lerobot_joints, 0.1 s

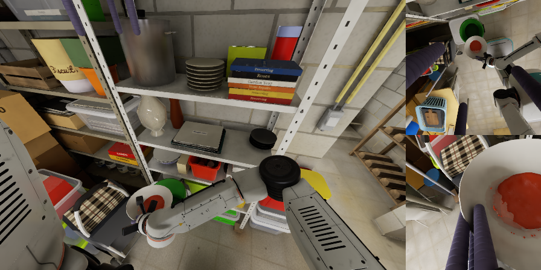R joints 85 -12 67 109 19 51 36, 273 362 929, 11 71 -69, 97 8 24, 9. L joints 170 -7 -30 60 76 -153 40, 480 350 1579, 0 0 -100, 0 -100 0, 116. Torso joints 816. Camera 138 26 1585, 75 21 -63, 27 -96 0
{"right_j1.pos": 85.2, "right_j2.pos": -12.1, "right_j3.pos": 67.2, "right_j4.pos": 109.2, "right_j5.pos": 18.8, "right_j6.pos": 51.1, "right_j7.pos": 36.4, "right_grip.pos": 8, "left_j1.pos": 170.1, "left_j2.pos": -6.8, "left_j3.pos": -30.3, "left_j4.pos": 59.6, "left_j5.pos": 75.9, "left_j6.pos": -152.7, "left_j7.pos": 39.9, "left_grip.pos": 100, "t1.pos": 815.6}

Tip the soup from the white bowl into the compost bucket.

{"right_j1.pos": 83.2, "right_j2.pos": -12.6, "right_j3.pos": 69.2, "right_j4.pos": 106.1, "right_j5.pos": 25.6, "right_j6.pos": 49.3, "right_j7.pos": 37.0, "right_grip.pos": 0, "left_j1.pos": 170.1, "left_j2.pos": -6.8, "left_j3.pos": -30.3, "left_j4.pos": 59.7, "left_j5.pos": 75.9, "left_j6.pos": -152.7, "left_j7.pos": 39.9, "left_grip.pos": 100, "t1.pos": 815.8}
